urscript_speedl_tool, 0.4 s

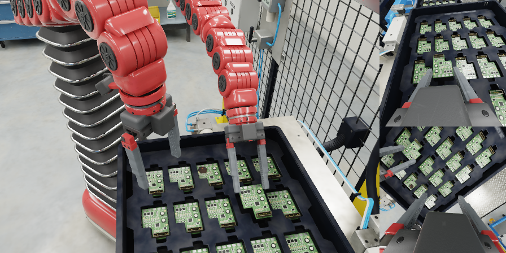R -56 420 389, 9 100 -2, -60 4 -80, 80. L 134 545 445, 11 70 -71, -99 -1 -16, 54. Camera 1618, 0 64 77, 100 0 0

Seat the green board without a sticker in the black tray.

speedl(in_tool([-0.001, 0.001, -0.002, 0.00, 0.00, 0.00]), a=5) # right
rq_move(0) # right
speedl(in_tool([-0.008, 0.003, 0.006, 0.00, 0.00, 0.00]), a=5) # left
rq_move(116) # left
